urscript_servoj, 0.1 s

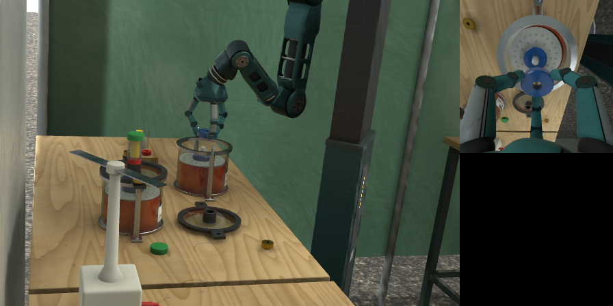R joints -62 -4 135 -33 -103 -141, 260 216 181, 0 1 -100, -99 -12 0, 50, tips 0 -32 152, 30 17 152, -29 17 152. Torso joints 833. Base. Camera -417 1915 660, 32 -90 -28, -93 -36 9
servoj([-1.0818, -0.0622, 2.3536, -0.5685, -1.7962, -2.4545])
rq_move(169)
set_thumb([0.000, -0.032, 0.152])
set_index([0.030, 0.017, 0.152])
set_middle([-0.029, 0.017, 0.152])
set_torso([0.833])
set_base([0.000, 0.000, 0.0000])

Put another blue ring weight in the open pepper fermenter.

servoj([-1.0310, -0.1048, 2.3256, -0.5421, -1.7184, -2.4575])
rq_move(194)
set_thumb([0.000, -0.004, 0.140])
set_index([-0.003, 0.000, 0.134])
set_middle([0.003, 0.000, 0.135])
set_base([0.000, 0.000, 0.0003])
